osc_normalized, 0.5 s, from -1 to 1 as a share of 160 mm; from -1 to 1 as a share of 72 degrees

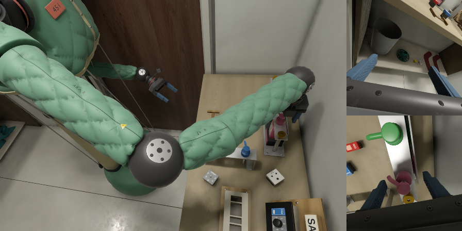R 894 -193 958, 0 0 -100, 100 -8 0, 77. L 397 129 756, 79 -43 -44, -31 -89 32, 110. Base. Camera 640 -683 1693, -19 57 -80, 98 8 -17

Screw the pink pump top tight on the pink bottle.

[-0.003, -0.001, -0.016, -0.001, -0.005, 0.605, -0.41, 0.000, 0.000, 0.000, 0.000, 0.000, 0.000, -1.00, 0.000, 0.000, 0.000]
